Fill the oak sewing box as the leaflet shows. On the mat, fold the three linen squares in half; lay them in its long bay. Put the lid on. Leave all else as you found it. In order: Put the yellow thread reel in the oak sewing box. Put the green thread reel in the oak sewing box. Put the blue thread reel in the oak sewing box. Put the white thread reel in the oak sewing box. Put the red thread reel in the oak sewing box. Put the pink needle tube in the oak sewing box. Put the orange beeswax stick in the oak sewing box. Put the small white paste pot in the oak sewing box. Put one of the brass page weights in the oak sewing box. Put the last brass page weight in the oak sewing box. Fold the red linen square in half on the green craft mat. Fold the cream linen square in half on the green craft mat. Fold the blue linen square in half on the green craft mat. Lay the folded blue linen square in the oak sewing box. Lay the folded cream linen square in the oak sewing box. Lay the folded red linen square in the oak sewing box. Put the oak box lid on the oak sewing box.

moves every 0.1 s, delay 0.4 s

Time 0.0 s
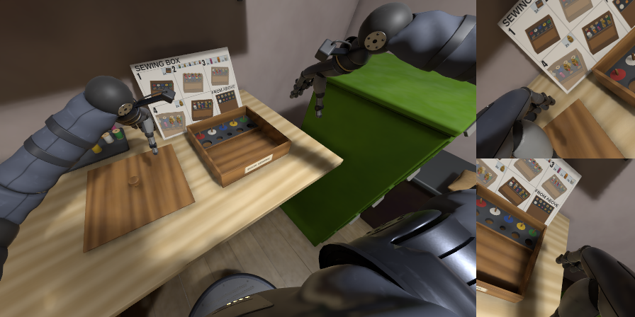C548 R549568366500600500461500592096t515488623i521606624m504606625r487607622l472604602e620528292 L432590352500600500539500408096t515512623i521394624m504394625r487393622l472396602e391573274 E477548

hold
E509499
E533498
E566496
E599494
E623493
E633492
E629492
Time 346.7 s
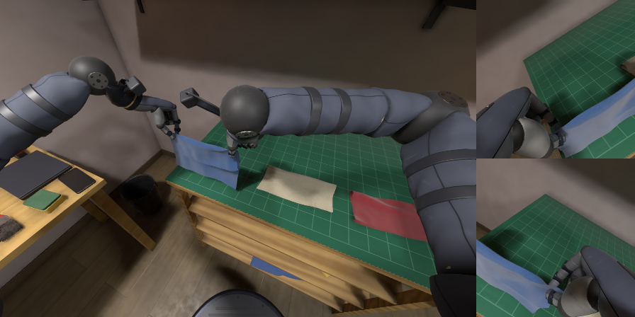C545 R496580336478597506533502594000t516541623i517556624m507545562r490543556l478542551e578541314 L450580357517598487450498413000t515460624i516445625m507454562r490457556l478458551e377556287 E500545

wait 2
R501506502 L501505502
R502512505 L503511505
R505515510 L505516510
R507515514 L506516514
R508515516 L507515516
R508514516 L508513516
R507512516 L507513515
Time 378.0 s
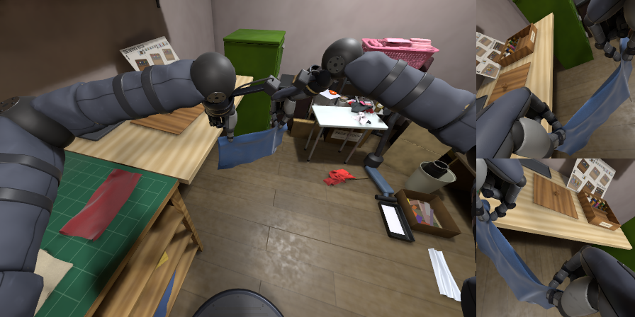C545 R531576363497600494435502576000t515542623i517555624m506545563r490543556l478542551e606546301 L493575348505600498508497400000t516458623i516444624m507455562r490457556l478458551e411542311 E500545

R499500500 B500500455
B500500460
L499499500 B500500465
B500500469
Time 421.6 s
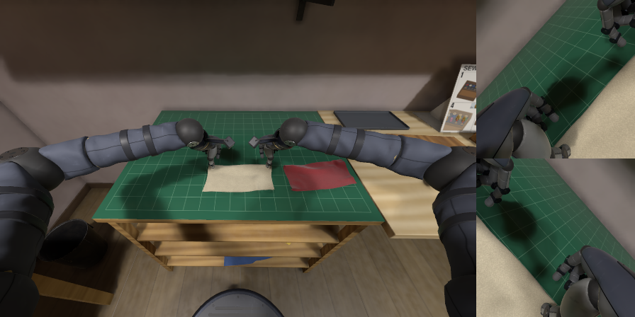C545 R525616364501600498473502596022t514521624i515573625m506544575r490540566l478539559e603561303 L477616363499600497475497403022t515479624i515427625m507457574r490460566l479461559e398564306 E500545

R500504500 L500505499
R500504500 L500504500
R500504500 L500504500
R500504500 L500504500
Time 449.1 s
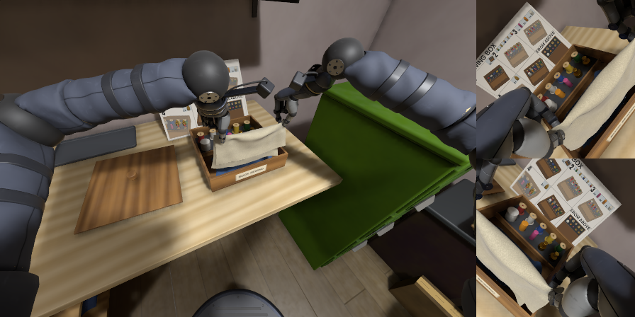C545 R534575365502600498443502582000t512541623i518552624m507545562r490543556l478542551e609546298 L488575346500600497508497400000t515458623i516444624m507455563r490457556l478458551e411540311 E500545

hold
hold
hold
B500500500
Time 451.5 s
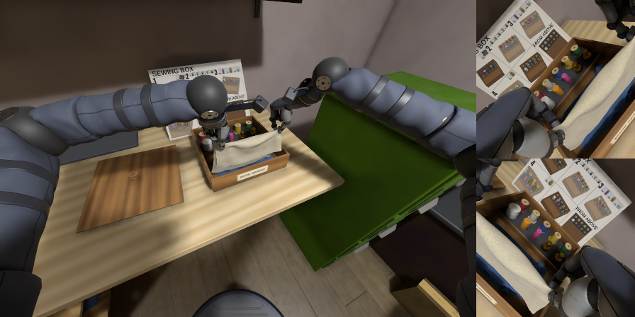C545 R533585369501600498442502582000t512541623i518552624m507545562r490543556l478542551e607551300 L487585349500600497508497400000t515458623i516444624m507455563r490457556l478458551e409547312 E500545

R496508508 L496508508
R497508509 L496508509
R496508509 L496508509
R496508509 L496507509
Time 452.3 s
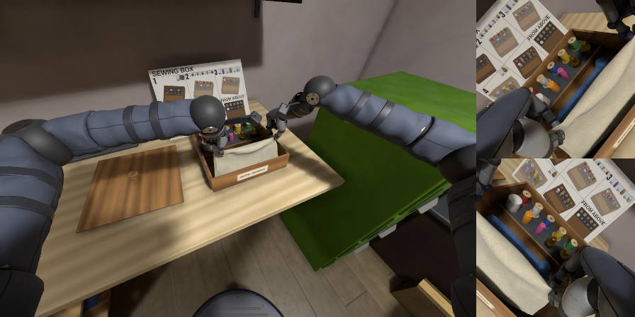C545 R531595373501600498442502582000t512541623i518552624m507545562r490543556l478542551e604556302 L485596353500600497508497400000t515458623i516444624m507455563r490457556l478458551e408553311 E500545

R495510510 L495511510
R495512510 L495512510
R495511510 L495511510
R495511510 L495511510
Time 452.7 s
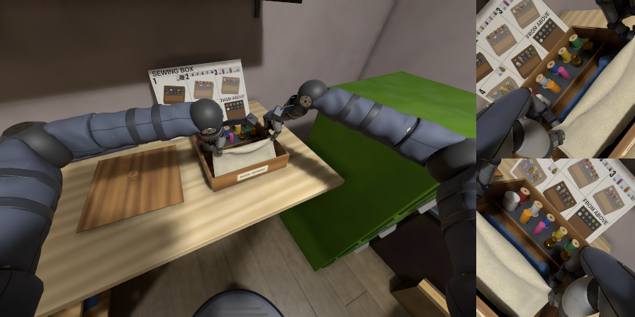C545 R529599377501600498442502582000t512541623i518552624m507545562r490543556l478542551e602557304 L483599357500600497508497400000t515458623i516444624m507455563r490457556l478458551e407553311 E500545

R495511510 L495512510
R495511510 L496512510
R496511510 L495511510
R495511510 L496511510
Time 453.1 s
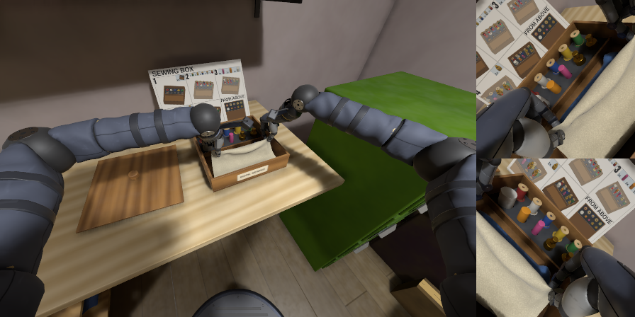C545 R527604381501600498442502582000t512541623i518552624m507545562r490543556l478542551e598559306 L481604361500600497508497400000t515458623i516444624m507455563r490457556l478458551e406556311 E500545

R496511510 L495511509
R496508508 L497508508
R497505506 L497505506
R497504505 L498504505
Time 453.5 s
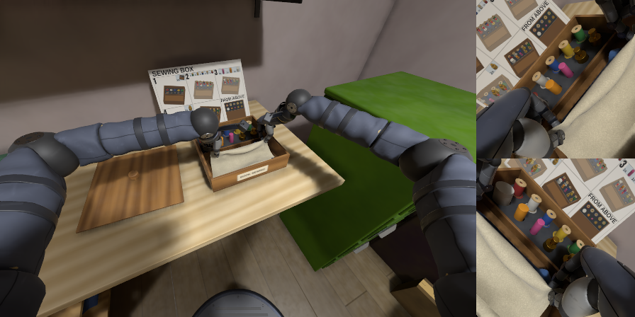C545 R525609385501600498442502582000t512541623i518552624m507545562r490543556l478542551e594561309 L479609366500600497508497400000t515458623i516444624m507455563r490457556l478458551e406559311 E500545

R498504504 L497504505
R498504505 L497504505
R498503505 L498503504
R498502503 L499502503
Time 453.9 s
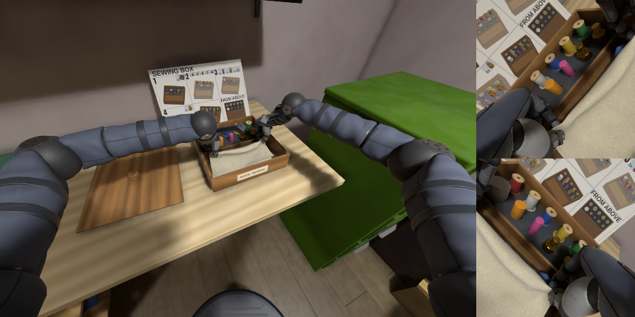C545 R523612389501600498442502582000t512541623i518552624m507545562r490543556l478542551e590563310 L478613369500600497508497400000t515458623i516444624m507455563r490457556l478458551e406561311 E500545

hold
hold
hold
hold
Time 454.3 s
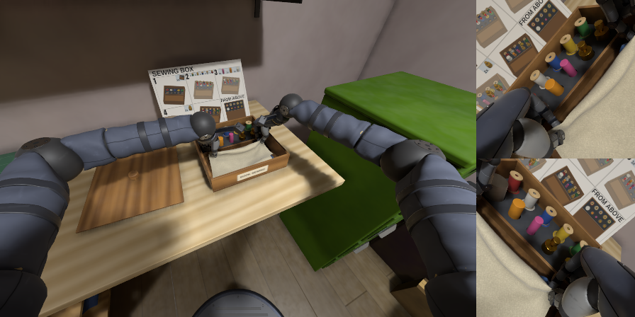C545 R523614391501600498442502582000t512541623i518552624m507545562r490543556l478542551e587564311 L477614371500600497508497400000t515458623i516444624m507455563r490457556l478458551e406562311 E500545

Lt502486494
Rt505509497i500492496m500499503r500499502l500499501 Lt501492497i502509497m500500502r500501502l500501501
Rt504498500i498503500m500498507r500498507l501499503 Lt500504500i500499500m500503504r500502506l501501503
Rt504490502i498511502m500499506r500498506l501497506 Lt500512502i499493502m500501509r500503507l501502507
Rt504488502i498512502m500500504l501498507 Lt499513502i498491502m500500508r500501507l500501504
Rm500500502r500500502 Li499493501
Rt500496500m500500502r500500502 Lr500499503l500500502
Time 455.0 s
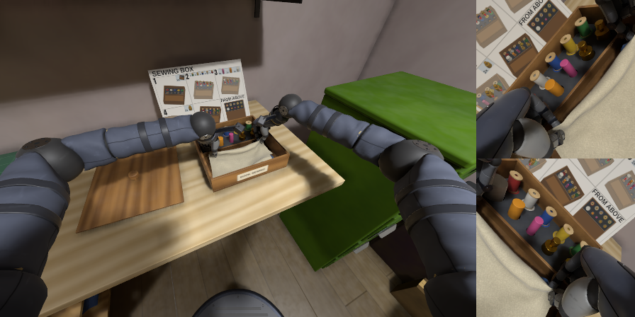C545 R522614392501600499442502582000t511541623i517553624m507544564r490542557l478541551e587564311 L477615372500600497508497400000t516458623i516444624m507456564r490458557l478459551e406562311 E500545

Rt500499500i500501500m499500502r500500502 Lt500501500m500500502r500500502
Rm499500502r500500502l500500501
R500499500m500500502r500500502 L500499500l500500501
R500498500i500499500m500500502 Li500501500
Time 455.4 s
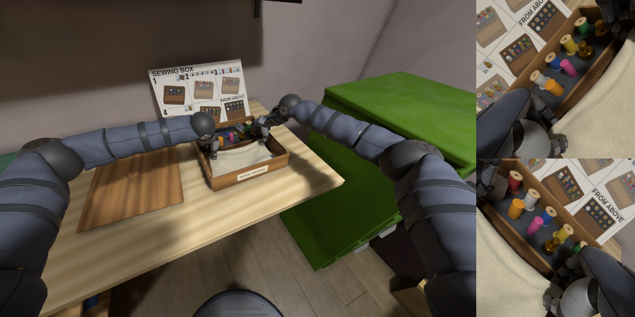C545 R522614392501600499442502582009t515530624i515564626m507544570r490540563l479539559e587564311 L477615372500600497508497400010t515470624i515435626m507456573r490460564l478460556e406562311 E500545

Rm500500502 L500498500
R500498500 L500497499
R501495499 L501494498l501501501
R501491498 L501492498
R501489497 L501490497e501493501
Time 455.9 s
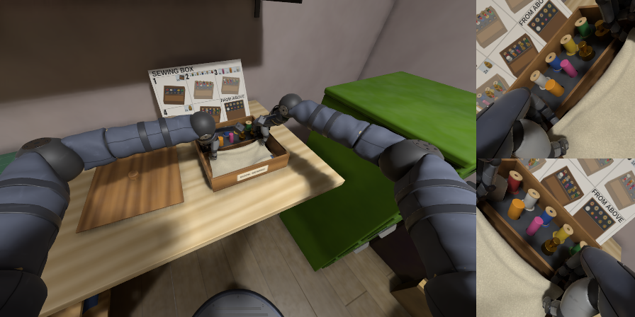C545 R522614392501600499442502582010t515529624i515565626m506543573r490540566l478539560e587564311 L477614372500600497508497400010t515471624i515435625m507457574r490460566l478460559e406562311 E500545

R501491495499500500500 L502491496i500499500e499493500
R501496489497499500500i500501500 L507495492498500498500e501495501
R500500483494498501500 L512500487496499495500e502501501
R500502479492497502500 L515502485496499494500
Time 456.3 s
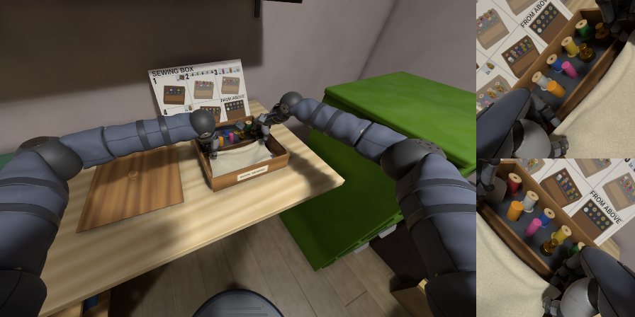C545 R523612391501600499442502582010t515529624i515564626m506543574r490540566l478539560e588563311 L477612371500600497508497400010t515471624i515436625m507457574r490460566l479461559e406561311 E500545

R500502478492497502500t500499500 L515502484496499494500t500501500
R499502478492497501500 L515502484495500494500
R499503480493497501500e506499497 L514503485495500495500
R499508488 L509508491
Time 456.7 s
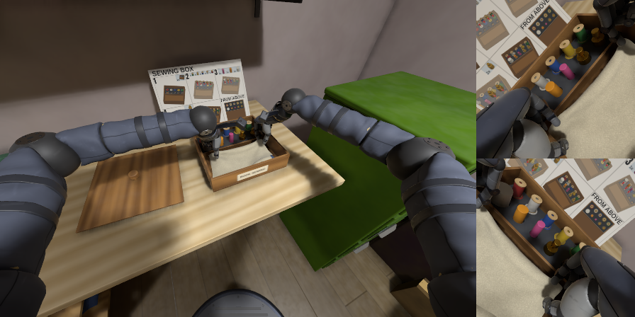C545 R523610387501600494441505581010t515529624i516565626m506543574r490540566l478539560e590562310 L480610368504600495509494401010t515471624i516435625m507457574r490460566l479461560e406559311 E500545

R500512496498499500500 L503512497499500499500
R500515500499500500500 L500515500500500499500
R500514501 L499514501
R500510500 L499510500
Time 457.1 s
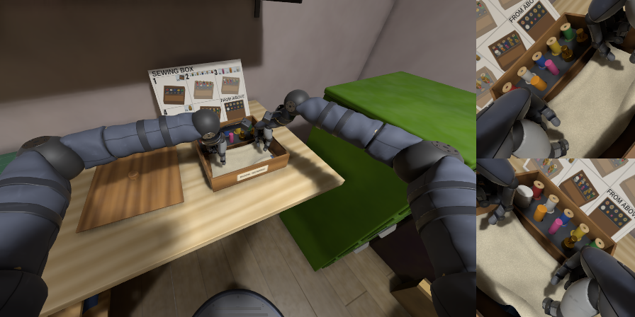C545 R523611377499599483438512577011t515528624i516565626m506544574r490540566l478539560e593563309 L486611361512599488509487401011t515472624i516435625m507457574r490460566l479461560e407561311 E500545

R500505499 L500505500
R500503499 L500503500
R500503500 L500503499
R500503500 L500504499
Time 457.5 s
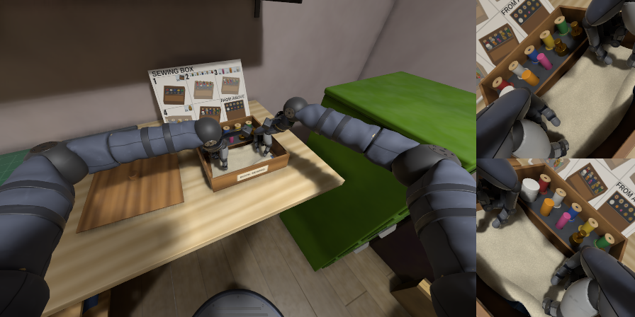C545 R523617376499598482437513577011t515528624i516565626m506544574r490540566l478539560e593565308 L487617360513598487509486401011t515472624i516435625m507457574r490460566l479461560e408565311 E500545

R499503500 L500503500
L500502500
R500501500
hold
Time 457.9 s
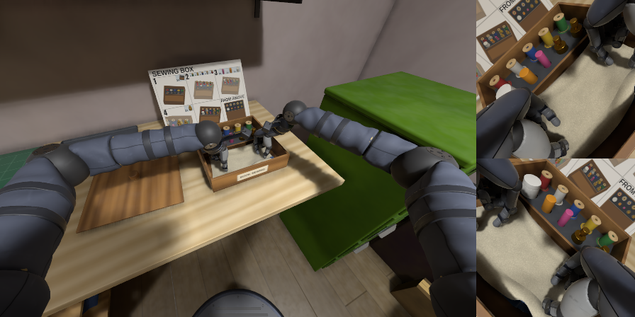C545 R523619376499598482437513577011t515528624i516565626m506544574r490540566l478539560e593567308 L487619360513598488509486401011t515472624i516435625m507457574r490460566l479461560e407566311 E500545

Li499499500
hold
Ri499501499
hold
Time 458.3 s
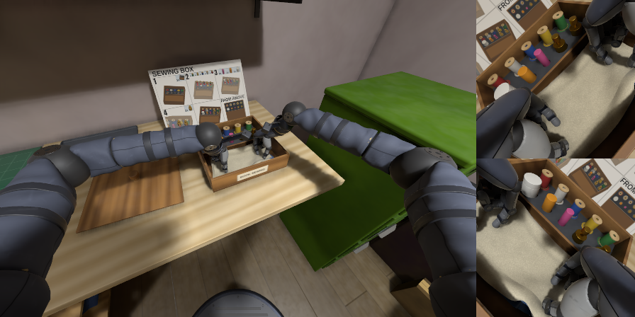C545 R522619376499598482437513577011t515528624i516565626m506544574r490540566l478539560e593567308 L487620360513598488509486401011t515472624i516435625m507457574r490460566l479461560e407566311 E500545

L500501500
R500500497 L500501498
R500500495i500500501 L500501496
R500500494t500504499i500499500 L500500495
R500500495t501507499i501495499m500500497r500500497l501500498 L501500495
R500500495l501500497 L501500496
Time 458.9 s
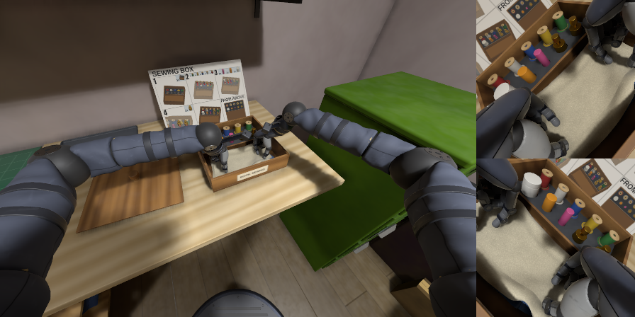C545 R522620376499598482437513577011t515528624i515565625m506544574r490540566l478539560e593567308 L487620360514598488509486401011t515472624i515435625m507456574r490460566l479461560e407566310 E500545

R500500494t500502500i500498500m500500497r500500497 L501500496
R500500494i500501500m500500497r500501498l500501498 L500500495
R500500494m500500498 L500500495
R500500494i500501500m500499500 L500500495
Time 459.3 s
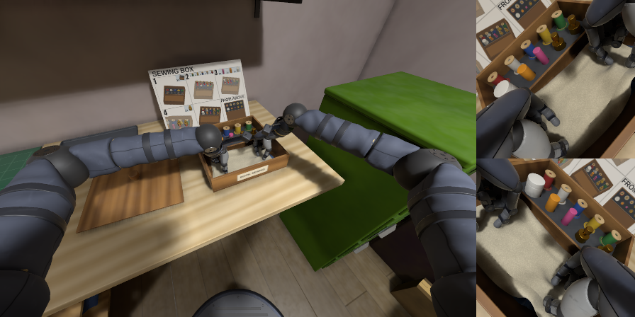C545 R522620374499598482437513577005t516533624i516563625m506544572r490540564l479539559e594567308 L487620358513598488509486401011t515472624i515435625m507456575r490460566l479461560e407567310 E500545

R500500495t500499500m500500501r500500501l500500501 L501500496
R500500497m500500502 L501500497
Ri500501500r500499502
Rt500499500m500500502l501499501
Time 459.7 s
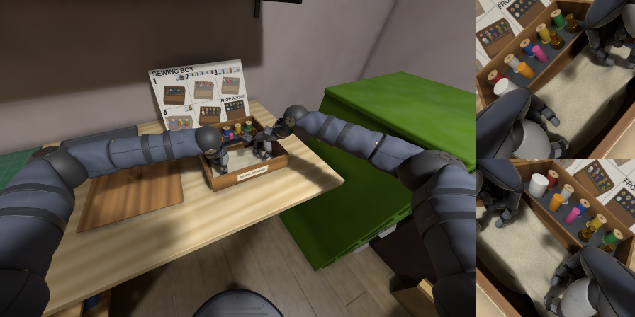C545 R522620371499598482437513577005t515533624i516562624m506544569r490541562l479540556e596567307 L488620356514598488509486401011t515472624i515435625m507456575r490460566l479461560e407567310 E500545

hold
Ri499501501r500500501
R500496500m500500501l500500501 L500496500
R500492500 L500492500
R500490500r500500501 L500490500e499491501
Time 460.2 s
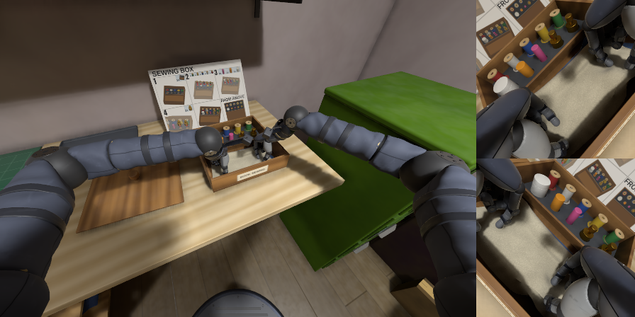C545 R522620370499598482437513577006t515532624i516564625m506543572r490540564l479539558e597567306 L488620355513598488509486401011t515472624i515435625m507456575r490460566l479461560e406567310 E500545

R500489499 L500489500t500501500i500499500
R500480499t500498501e501488501 L500480500
R500470500t500495501i500502500m500500501r500500501e501482502 L500470500t500503500i500497500
R500466500t500494501i500503500l500500501 L500465500
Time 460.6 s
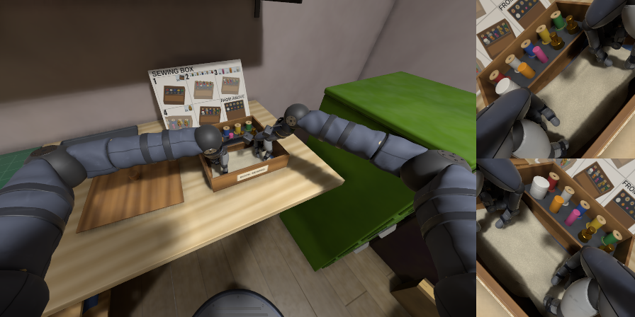C545 R522618370499598482437513577007t515532624i515565626m506543573r490540564l479539559e597567306 L488618355513598487509486401011t515472624i515435625m507456575r490460566l479461560e406566310 E500545

R501467499t500496500 L500466499t500503500i500497500
R504467500502500500500t500496500i500503500 L499467498502499502500
R508469500505500500500 L498470495503499504500t500502500i500498500
R510470499506500499500t500497500i500503500 L499469493504499505500e505478502
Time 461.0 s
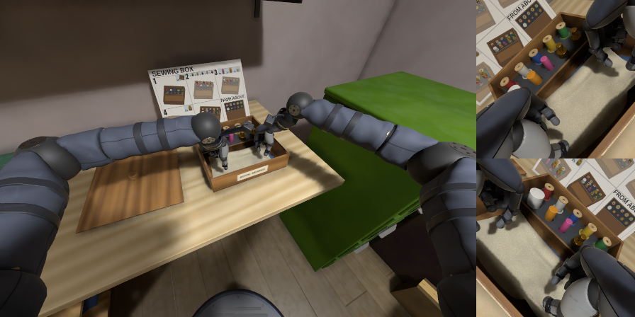C545 R522607370499598482437513577010t515529625i515566626m507543573r490540565l479539559e597561307 L488607355514598488509486401014t515474624i515433625m507456575r490460566l479461560e406560311 E500545

R511470499506501499500t500497500 L498469493504498505500t500503500i500497500e504477501
R510469499506500500500i500503500 L498470493504498505500i500498500
R510471499506500500500t500497500 L498471493503499505500t501503500i500497500
R510469499506500500500i500502500 L498470494504499505500
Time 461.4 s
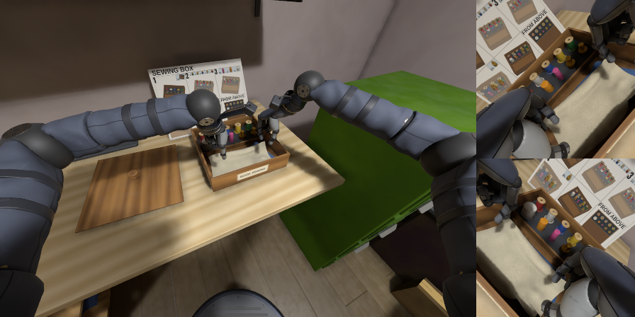C545 R525594370499599487437510577017t515525625i515569626m507543574r490540566l478539560e599555306 L487594354510599491510490401018t515476624i515430625m507456575r490460566l479461560e407554311 E500545

R510472499506501500500 L498472494504498504500t500501500
R506482499 L499482495502499503500
hold
hold
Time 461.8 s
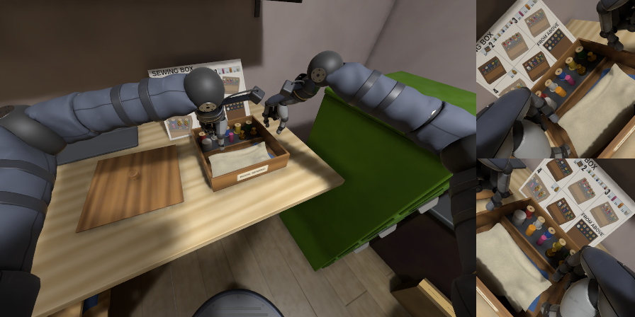C545 R529581370500600496438503578021t515522625i515572626m507543574r490540566l478539560e603551303 L486581351503600497513497401022t515479624i515427625m507456575r490460566l479461560e409545311 E500545

hold
hold
hold
R500499499
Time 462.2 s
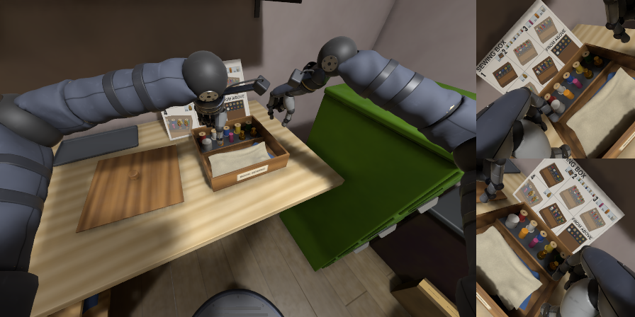C545 R531575370500600500438500579022t515521625i515573626m507543574r490540566l478539560e605548301 L485575350500600500514500401023t515480624i515427625m507456575r490460566l479461560e410540312 E500545

hold
L500500500
hold
hold
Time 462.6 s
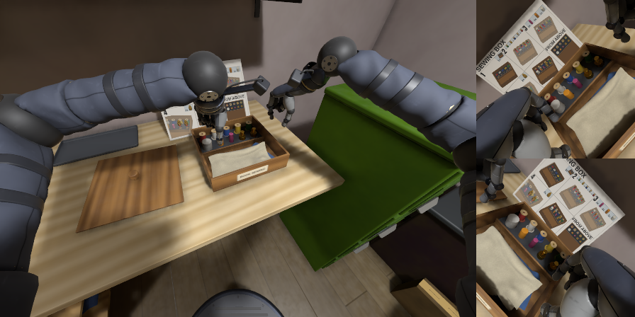C545 R531575370500600500438500579022t515521625i515573626m507543574r490540566l478539560e605548301 L485575350500600500514500401023t515480624i515427625m507456575r490460566l479461560e410541311 E500545

B499500498
B498500493
B496500485
B493500477
R502499499 B491500469
L502499499 B489500461
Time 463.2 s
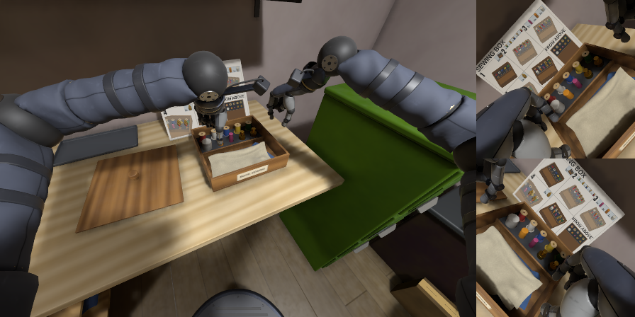C545 R531575370500600500438500579022t515521625i515573626m507543574r490540566l478539560e605548301 L485575350500600500514500401023t515480624i515427625m507456575r490460566l479461560e411540311 E500545

B486501454
R501500499 B484501448
B483501443
B481501437
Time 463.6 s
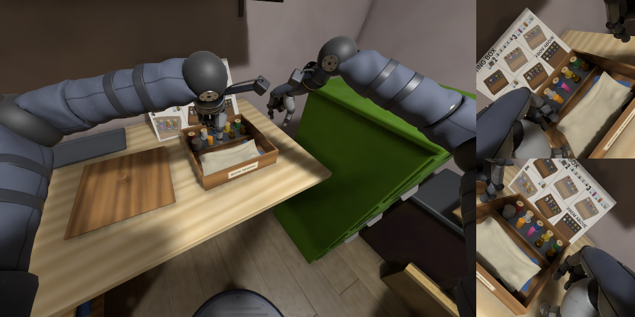C545 R532575370500600500438500579022t515521625i515573626m507543574r490540566l478539560e604548303 L485575350500600500514500401023t515480624i515427625m507456575r490460566l479461560e409541311 E500545

R500500500 B479501432
B478501427
L501500499 B477502423
B476502420
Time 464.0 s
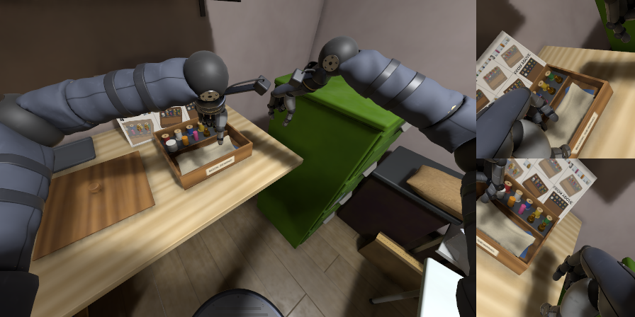C545 R532575370500600500438500579022t515521625i515573626m507543574r490540566l478539560e604548304 L486575350500600500514500401023t515480624i515427625m507456575r490460566l479461560e408540310 E500545

R501500499 B475502419
B475502418
L499499499 B475502416
B475502416
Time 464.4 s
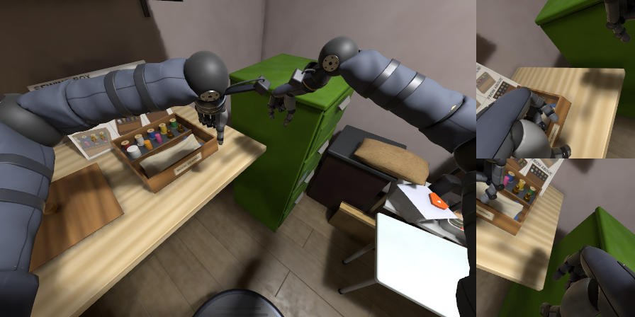C545 R532575370500600500438500579022t515521625i515573626m507543574r490540566l478539560e603548305 L486575350500600500514500401023t515480624i515427625m507456575r490460566l479461560e408540310 E500545

B474502417
B475502418
B476502420
B477502423
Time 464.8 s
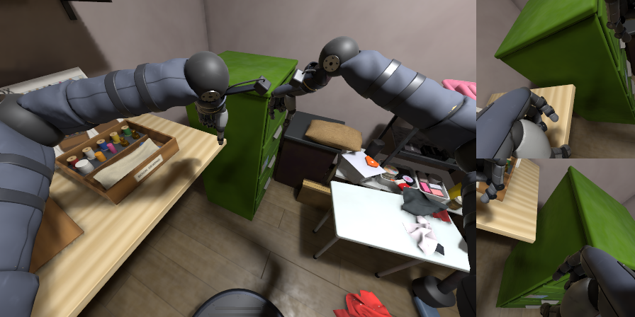C545 R532575370499600500438500579022t515521625i515573626m507543574r490540566l478539560e606548301 L486575350500600500514500401023t515480624i515427625m507456575r490460566l479461560e411540312 E500545

B478502428
B479502432
B481502437
R499499500 B482501442
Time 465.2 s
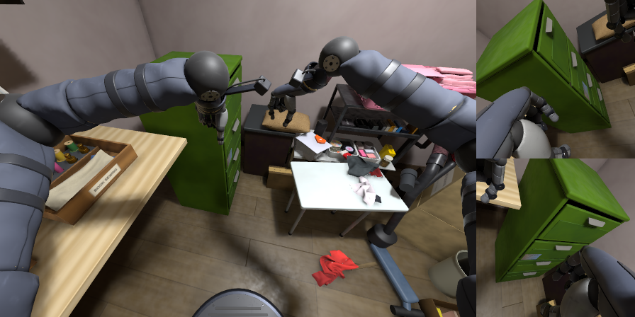C545 R532575370499600500438500579022t515521625i515573626m507543574r490540566l478539560e606548301 L486575350499600500514500401023t515480624i515427625m507456575r490460566l479461560e411540312 E500545

L499500500 B484501448
R498500500 B486501454
B489501461
L499500500 B491501468
